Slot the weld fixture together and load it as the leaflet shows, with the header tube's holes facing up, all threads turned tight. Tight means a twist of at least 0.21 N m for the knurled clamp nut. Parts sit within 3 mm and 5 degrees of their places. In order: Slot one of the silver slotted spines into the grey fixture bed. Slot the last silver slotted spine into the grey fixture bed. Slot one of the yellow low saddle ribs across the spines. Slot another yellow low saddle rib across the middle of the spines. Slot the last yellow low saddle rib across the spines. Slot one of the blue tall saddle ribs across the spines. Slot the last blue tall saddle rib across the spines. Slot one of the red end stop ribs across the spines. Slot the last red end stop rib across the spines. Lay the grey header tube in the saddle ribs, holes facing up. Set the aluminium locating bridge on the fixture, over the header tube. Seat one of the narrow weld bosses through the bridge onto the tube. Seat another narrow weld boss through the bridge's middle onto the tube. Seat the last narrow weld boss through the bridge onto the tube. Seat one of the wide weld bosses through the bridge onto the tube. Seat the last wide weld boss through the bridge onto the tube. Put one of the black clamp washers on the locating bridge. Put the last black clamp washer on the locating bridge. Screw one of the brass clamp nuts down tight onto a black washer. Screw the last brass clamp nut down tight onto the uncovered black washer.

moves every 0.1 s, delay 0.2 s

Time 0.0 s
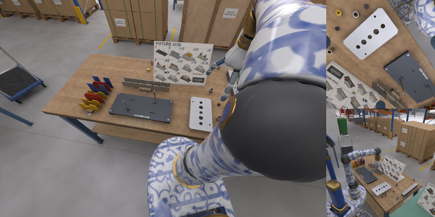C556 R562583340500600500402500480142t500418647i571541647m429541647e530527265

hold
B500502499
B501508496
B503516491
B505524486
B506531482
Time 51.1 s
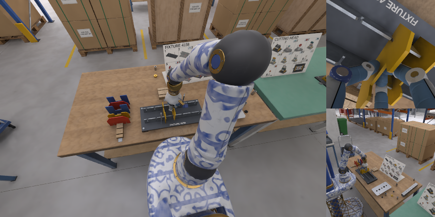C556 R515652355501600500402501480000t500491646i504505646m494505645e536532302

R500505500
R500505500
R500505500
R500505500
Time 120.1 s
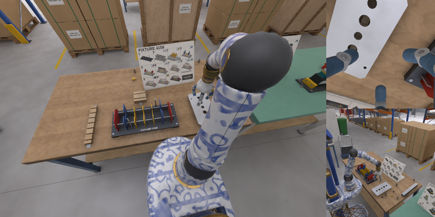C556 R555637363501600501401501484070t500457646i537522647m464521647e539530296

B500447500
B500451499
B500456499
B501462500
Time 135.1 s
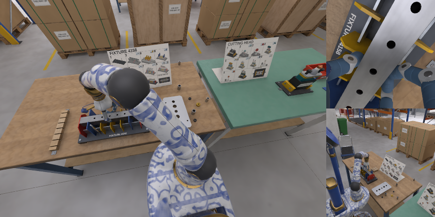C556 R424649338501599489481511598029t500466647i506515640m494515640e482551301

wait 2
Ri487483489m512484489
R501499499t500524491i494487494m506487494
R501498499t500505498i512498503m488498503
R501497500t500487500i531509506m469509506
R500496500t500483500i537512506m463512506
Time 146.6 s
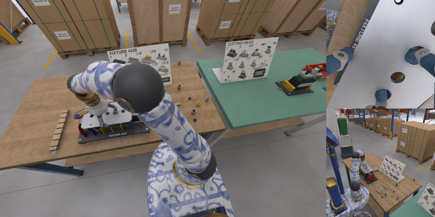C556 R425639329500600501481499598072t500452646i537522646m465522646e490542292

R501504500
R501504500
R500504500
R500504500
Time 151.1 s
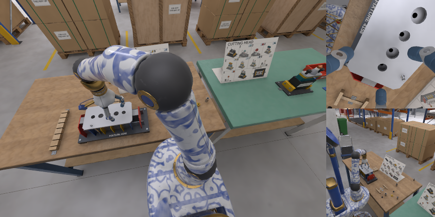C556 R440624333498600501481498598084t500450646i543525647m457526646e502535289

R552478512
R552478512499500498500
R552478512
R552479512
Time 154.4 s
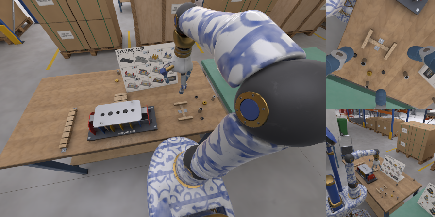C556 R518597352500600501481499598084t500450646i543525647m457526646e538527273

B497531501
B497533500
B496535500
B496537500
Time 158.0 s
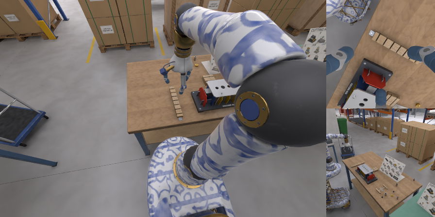C556 R518597352500600501481499598084t500450646i543525647m457526646e539526274

B495546500
B495545500
B495543501
B496542501
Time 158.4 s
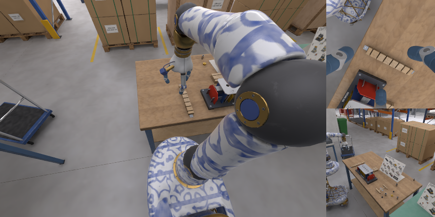C556 R518597352500600501481499598084t500450646i543525647m457526646e539526274

B496540500
B496538500
B496536500
B497534500
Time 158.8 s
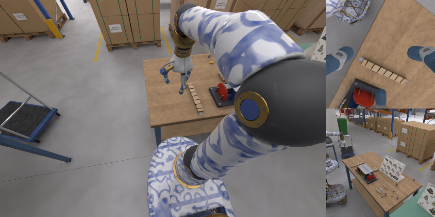C556 R518597352500600501481499598084t500450646i543525647m457526646e539526273

B497533500
B497531500
B497528500
B497526500
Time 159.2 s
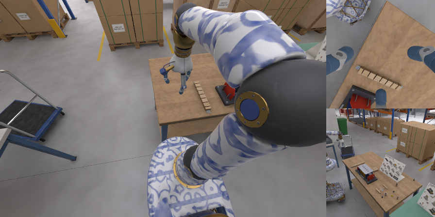C556 R518597352500600501481499598084t500450646i543525647m457526646e538527273

B497524500
B497522501
B498519501
B499517500
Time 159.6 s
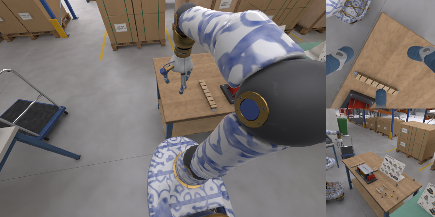C556 R518597352500600501481499598084t500450646i543525647m457526646e538526273

B499515500
B498512500
B499510500
B499508500
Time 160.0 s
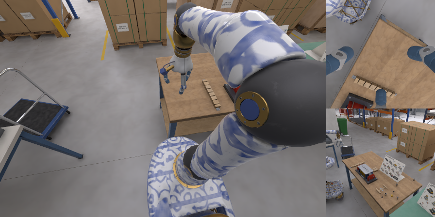C556 R518597352500600501481499598084t500450646i543525647m457526646e537526273

B500505500
hold
B500502498
B499505493
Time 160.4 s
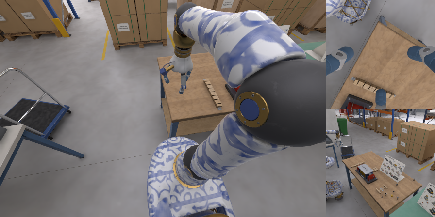C556 R518596352500600501481499598084t500450646i543525647m457526646e537526273

B500509486
B500513479
B501517473
B501522466
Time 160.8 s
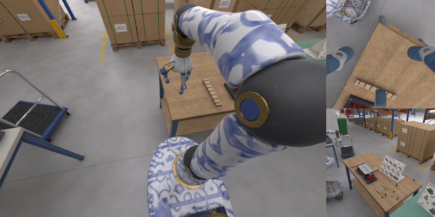C556 R518596352500600501481499598084t500450646i543525647m457526646e537527273

B501526459
B501530452
B502534447
B502537441
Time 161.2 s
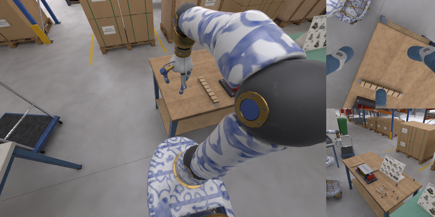C556 R518597352500600501481499598084t500450646i543525647m457526646e538526273

B502541436
B502544431
B503547427
B504549423
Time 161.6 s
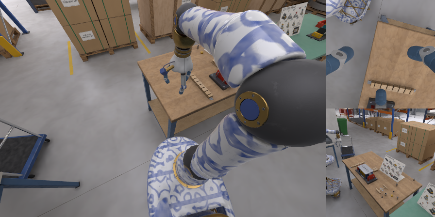C556 R518597352500600501481499598084t500450646i543525647m457526646e538527274

B504551420
B504553417
B504554415
B504555413
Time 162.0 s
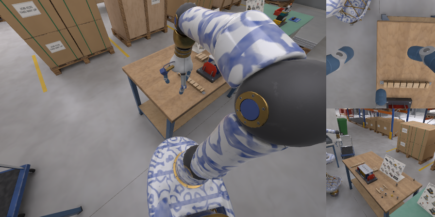C556 R518597352500600501481499598084t500450646i543525647m457526646e539527274

B505556412
B505556411
B505556412
B504555413
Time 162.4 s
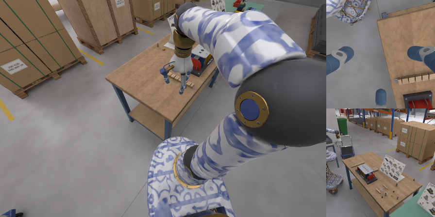C556 R518596352500600501481499598084t500450646i543525647m457526646e539527274

B504554414
B504553415
B504552418
B503550422
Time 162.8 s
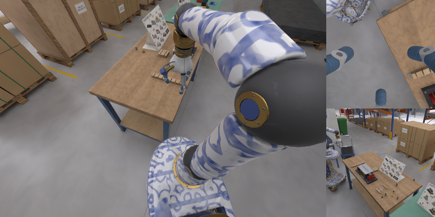C556 R518597352500600501481499598084t500450646i543525647m457526646e539527274

B503548425
B503546429
B503543433
B502539438
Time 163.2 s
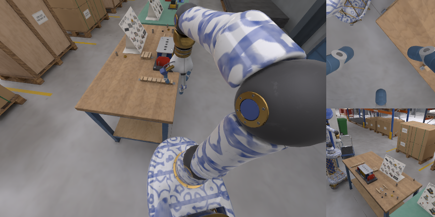C556 R518596352500600501481499598084t500450646i543525647m457526646e538527274

B502535444
B502532450
B501529455
B500525461
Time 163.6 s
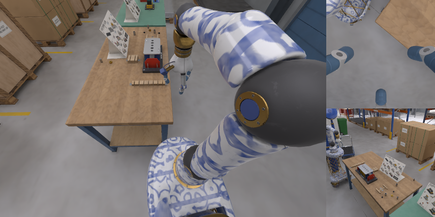C556 R518597352500600501481499598084t500450646i543525647m457526646e538527273

B500520468
B501515476
B501511483
B500507490
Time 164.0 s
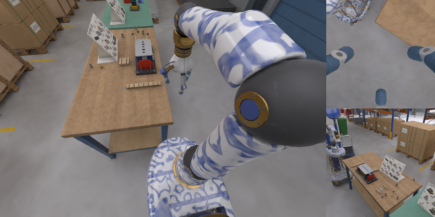C556 R518597352500600501481499598084t500450646i543525647m457526646e537526273

hold
B500503499
B500506500
B500510500
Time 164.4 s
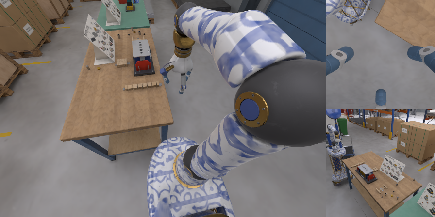C556 R518597352500600501481499598084t500450646i543525647m457526646e537527273

B500513501
B500517500
B500521500
B500525500
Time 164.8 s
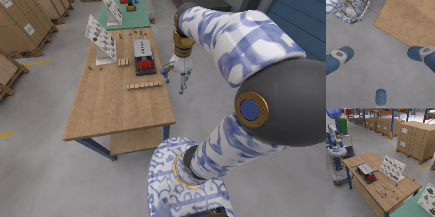C556 R518597352500600501481499598084t500450646i543525647m457526646e537527273

B500528500
B500531500
B500535501
B500538501
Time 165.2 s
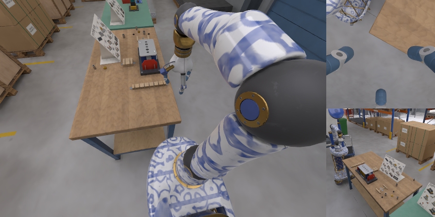C556 R518597352500600501481499598084t500450646i543525647m457526646e538527273

B500541500
B500544500
B500546500
B500548500
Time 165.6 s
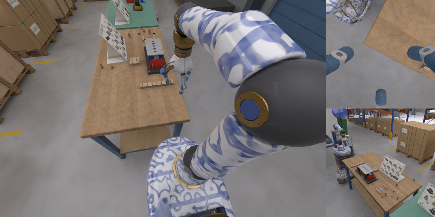C556 R518597352500600501481499598084t500450646i543525647m457526646e539527273

B500550500
B500553500
B500554500
B500555500
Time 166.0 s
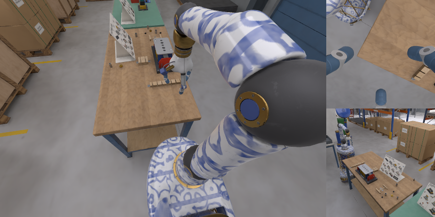C556 R518597352500600501481499598084t500450646i543525647m457526646e539527273

B500556501
B500558501
B500558500
B500558500
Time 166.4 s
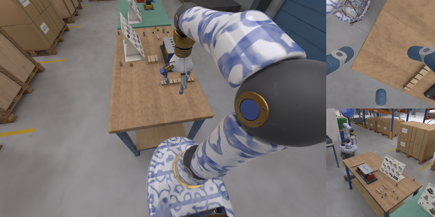C556 R518597352500600501481499598084t500450646i543525647m457526646e539527273

B500558500
B500559500
B500558500
B500557501
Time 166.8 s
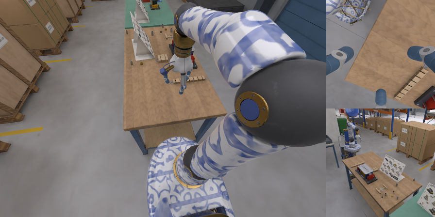C556 R518597352500600501481499598084t500450646i543525647m457526646e540526274

B500556501
B500555500
B500554500
B500552500
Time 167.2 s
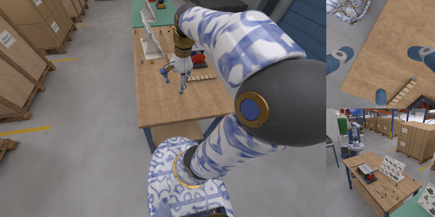C556 R518597352500600501481499598084t500450646i543525647m457526646e539527273

B500549500
B500547500
B500545501
B500543501
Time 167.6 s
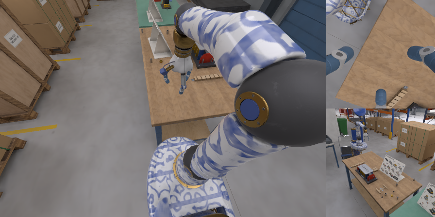C556 R518597352500600501481499598084t500450646i543525647m457526646e539526273

B500540500
B500537500
B500534500
B500530500
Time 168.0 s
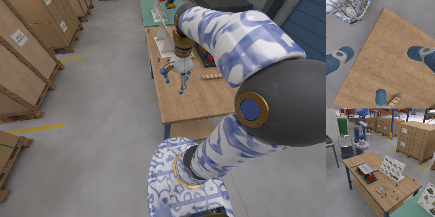C556 R518597352500600501481499598084t500450646i543525647m457526646e539526273

B500527500
B500524500
B500520500
B500516500
